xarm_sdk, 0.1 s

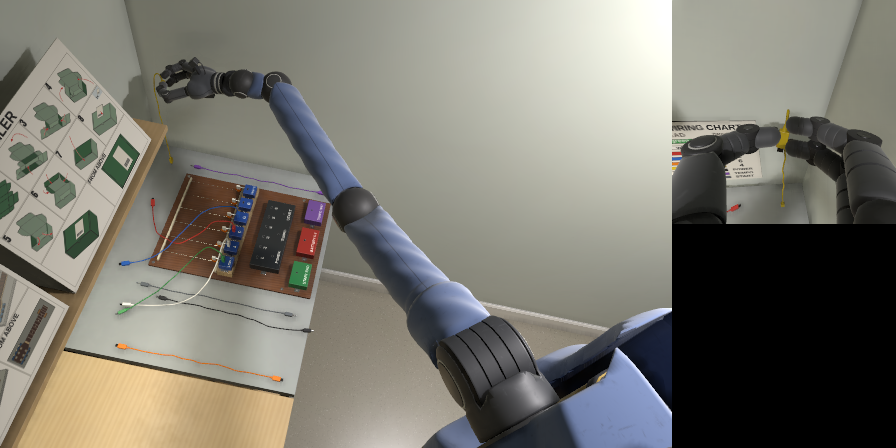R 330 -1380 424, 72 -62 -32, -65 -76 0, 5, tips 0 -16 158, 15 11 160, -15 13 160. Base. Camera 505 -137 1557, -32 -45 -83, -90 42 12
arm.set_servo_cartesian([329.5, -1379.7, 424.4, -179.1, -71.6, -41.6])
arm.set_gripper_position(29)
arm.move_thumb(0.0, -15.6, 158.3)
arm.move_index(15.2, 11.5, 160.1)
arm.move_middle(-15.2, 12.7, 160.4)
base.move(0.0, 0.0, 0.0)

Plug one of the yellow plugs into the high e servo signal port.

arm.set_servo_cartesian([329.7, -1379.8, 424.4, -179.2, -71.6, -41.6])
arm.set_gripper_position(0)
arm.move_thumb(0.0, -11.6, 156.4)
arm.move_index(15.2, 8.6, 158.5)
arm.move_middle(-15.2, 8.0, 158.0)
base.move(0.0, -0.1, 0.0)
